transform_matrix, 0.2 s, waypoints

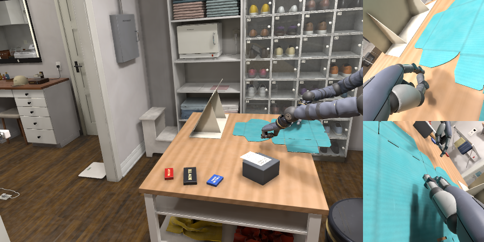R 509 -89 830, 22 14 -97, 49 84 23, 28, tips 56 104 74, 26 143 96, 5 149 107, -17 145 97, -40 122 87. L 644 247 881, 6 -4 -100, -82 57 -7, 0, tips 33 -78 95, 29 -109 121, 5 -40 64, -10 -37 59, -22 -37 54. Base. Camera 648 1600 1523, 31 -88 -36, -95 -31 -7
right matrix: -0.844 0.489 0.220 0.509 0.523 0.841 0.139 -0.089 -0.117 0.232 -0.966 0.830; gripper: 0.028; thumb: 0.056 0.104 0.074; index: 0.026 0.143 0.096; middle: 0.005 0.149 0.107; ring: -0.017 0.145 0.097; little: -0.040 0.122 0.087
left matrix: -0.568 -0.820 0.062 0.644 -0.823 0.567 -0.040 0.247 -0.003 -0.073 -0.997 0.881; gripper: 0.000; thumb: 0.033 -0.078 0.095; index: 0.029 -0.109 0.121; middle: 0.005 -0.040 0.064; ring: -0.010 -0.037 0.059; little: -0.022 -0.037 0.054
base: 0.000 0.000 0.000

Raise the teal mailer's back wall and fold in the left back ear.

right matrix: -0.741 0.596 0.310 0.468 0.654 0.746 0.127 -0.070 -0.156 0.296 -0.942 0.822; index: 0.027 0.143 0.096; middle: 0.005 0.153 0.103; ring: -0.018 0.144 0.098; little: -0.040 0.124 0.084
left matrix: -0.648 -0.759 0.061 0.612 -0.761 0.646 -0.054 0.274 0.001 -0.081 -0.997 0.882; thumb: 0.033 -0.078 0.094; index: 0.029 -0.110 0.122; ring: -0.010 -0.037 0.058
